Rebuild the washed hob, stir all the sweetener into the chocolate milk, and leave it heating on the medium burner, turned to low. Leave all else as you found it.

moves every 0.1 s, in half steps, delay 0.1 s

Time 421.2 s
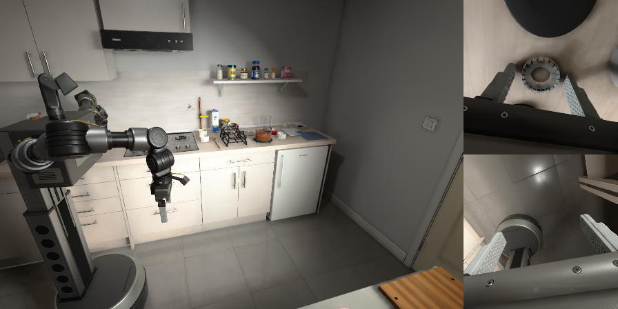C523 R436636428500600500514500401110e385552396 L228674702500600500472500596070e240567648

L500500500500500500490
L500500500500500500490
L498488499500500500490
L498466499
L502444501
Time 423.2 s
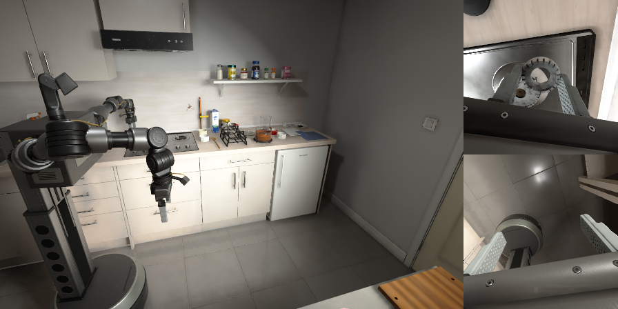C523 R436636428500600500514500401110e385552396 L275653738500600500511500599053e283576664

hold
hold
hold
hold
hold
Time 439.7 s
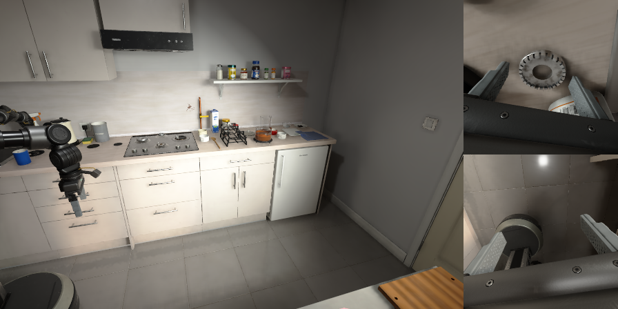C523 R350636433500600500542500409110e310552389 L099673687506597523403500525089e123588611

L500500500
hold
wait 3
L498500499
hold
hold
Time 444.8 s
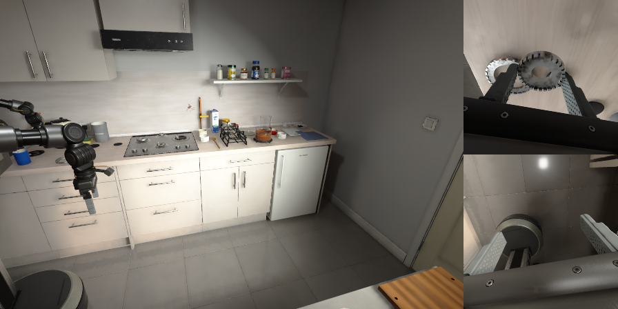C523 R362636437500600500541500409110e322552394 L167652635524597503486500599065e114556591

L502500501 B554500494
B558500493
B562499493
B566499493
B570499494
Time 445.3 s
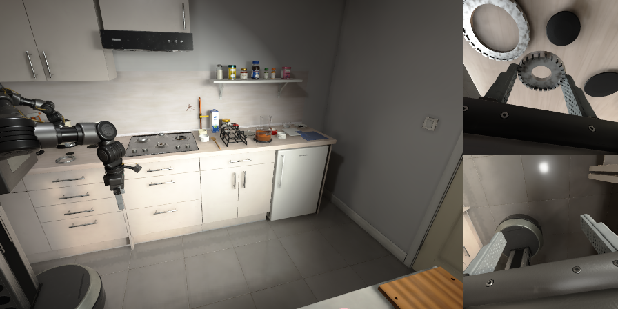C523 R388636445500600500539500408110e346552402 L197652647524597503488500599065e143556604

B572500495
B573500493
B575499492
B577499491
B577499493
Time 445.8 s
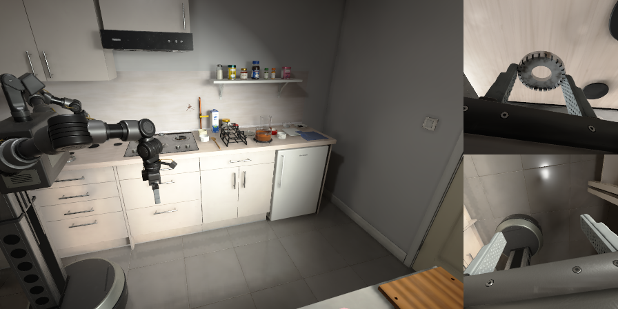C523 R421636455500600500537500407110e379552413 L236652662524597502491500600065e181556620

B577500494
B576499493
B575499492
B573499492
B571500495
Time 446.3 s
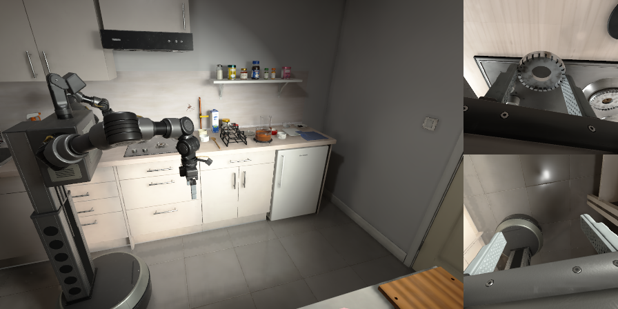C523 R458636464500600500534500406110e414552423 L279653677524597501494500600065e222556637

B568500494
B565500493
B561499492
B556500494
B552500495
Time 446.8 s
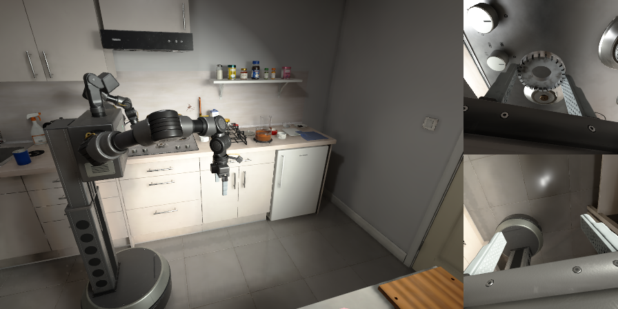C523 R490636472500600500532500405110e445552432 L315653688524597501496500600065e258556650

B547500497
B541500495
B536500496
B530500496
B523500497
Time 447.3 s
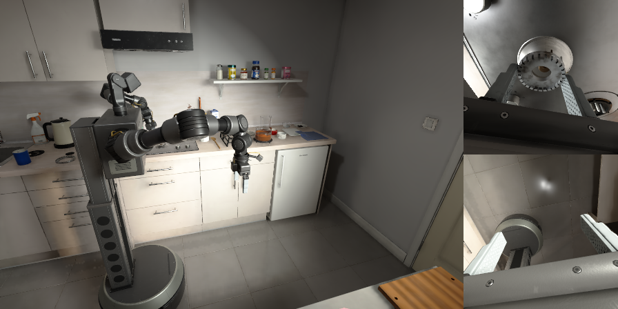C523 R511636477500600500530500405110e466552438 L340652696524597500498500600065e282556658

B517500498
B511500499
hold
hold
hold
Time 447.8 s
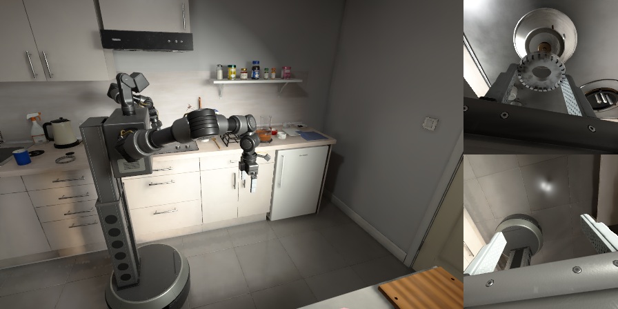C523 R519636478500600500530500404110e473552439 L349652698524597500498500600065e291556661

hold
hold
hold
hold
hold
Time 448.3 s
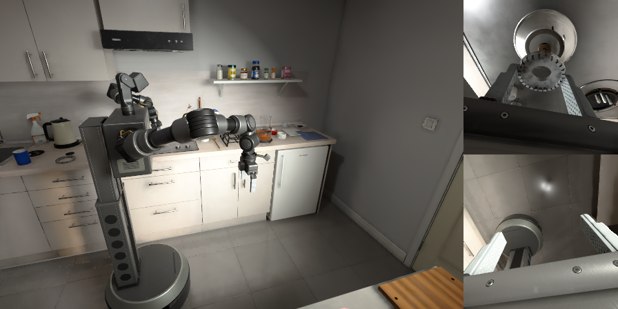C523 R518636478500600500530500404110e473552439 L349652698524597500498500600065e290556661

L498500499
L502508501
L503516502
L503522502
L502524501
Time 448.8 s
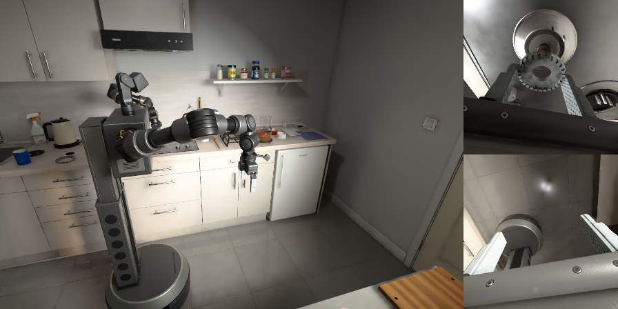C523 R518636478500600500530500404110e473552439 L349654698524597500498500600065e291557662

L500516500501502498500
hold
hold
hold
hold
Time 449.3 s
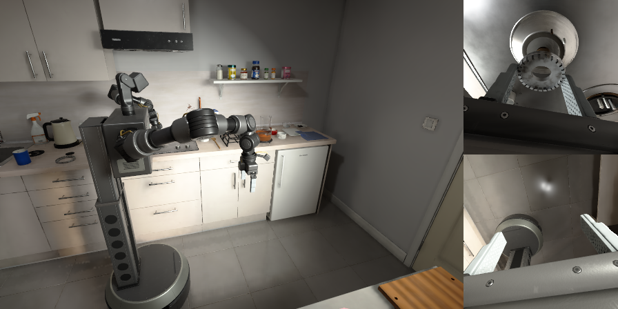C523 R518636478500600500530500404110e473552439 L349657698525597501499500600065e291558662

hold
hold
L500500500
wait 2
L500516500
L500532500
L500544503
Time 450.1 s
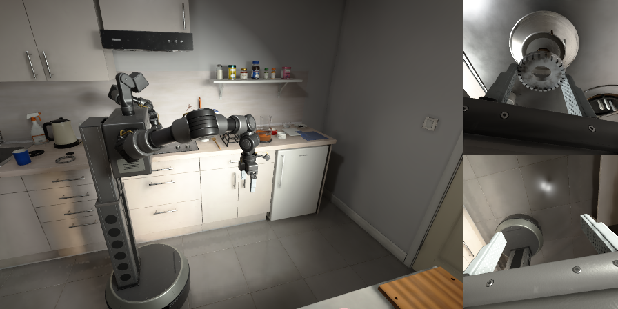C523 R518636478500600500530500404110e473552439 L349658698525597501499500600065e291559663

L500542503
L499534502
L500524497
L500516497
L500514500
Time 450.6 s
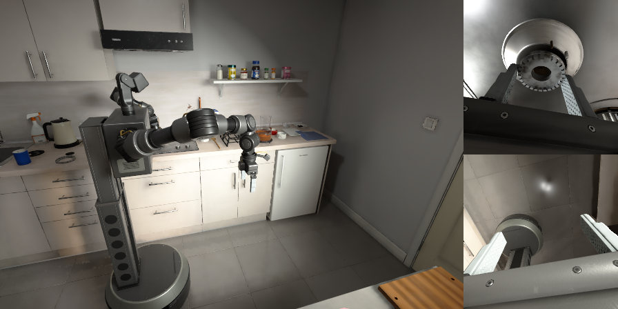C523 R518636478500600500530500404110e473552439 L349668699525597500499500600065e293563666

hold
hold
hold
L500502500500500500513
L500500500
hold
